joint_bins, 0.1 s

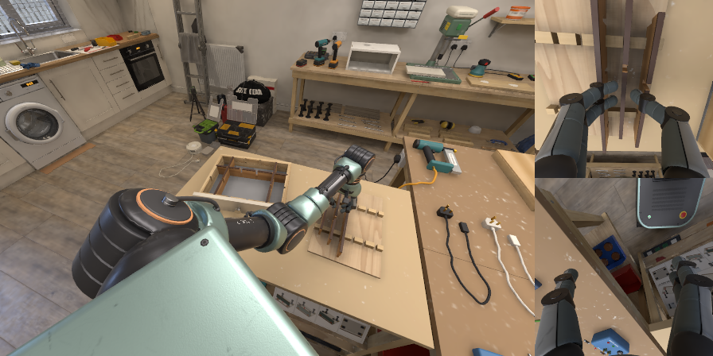R joints -33 6 142 1 -108 -87, 237 -264 61, 2 -7 -100, -1 100 -7, 126, tips 0 -75 146, 12 74 147, -12 74 147. L joints 41 0 63 0 -104 -64, 618 233 96, -1 0 -100, -44 90 0, 16, tips 0 17 145, 12 -16 146, -12 -16 146. Torso joints 817. Base. Head 49 45. Camera 106 61 721, 46 53 -71, 75 -66 0

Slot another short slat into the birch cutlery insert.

128 128 128 128 128 128 255 128 128 128 128 128 128 128 128 128 126 128 125 126 134 126 34 128 128 128 128 128 128 128 128 128 128 128 128 128 128 128
